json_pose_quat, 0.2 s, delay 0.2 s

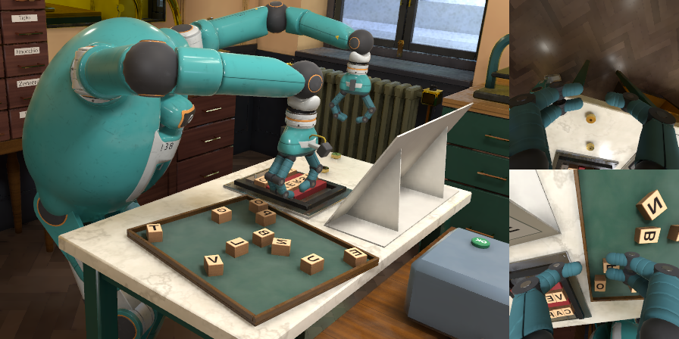R 516 -251 77, 0 0 -100, -54 -84 -1, 30, tips 0 -24 129, 12 23 130, -12 23 130. L 557 366 81, 0 0 -100, 99 -13 0, 28, tips 0 23 130, 12 -22 131, -12 -22 131. Base. Camera 705 -1323 523, -23 91 -34, 96 27 6
{"right": {"position": [0.516, -0.251, 0.077], "rotation": [0.002, -0.959, 0.283, -0.001], "gripper": 0.030, "thumb": [0.000, -0.024, 0.129], "index": [0.012, 0.023, 0.130], "middle": [-0.012, 0.023, 0.130]}, "left": {"position": [0.557, 0.366, 0.081], "rotation": [0.002, -0.752, -0.659, 0.001], "gripper": 0.028, "thumb": [0.000, 0.023, 0.130], "index": [0.012, -0.022, 0.131], "middle": [-0.012, -0.022, 0.131]}, "base": [0.000, 0.000, 0.000]}

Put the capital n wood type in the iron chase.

{"right": {"position": [0.521, -0.356, 0.060], "rotation": [0.000, -1.000, -0.020, 0.000], "gripper": 0.031, "thumb": [0.000, -0.025, 0.129]}, "left": {"position": [0.557, 0.366, 0.080], "thumb": [0.000, 0.024, 0.130]}}
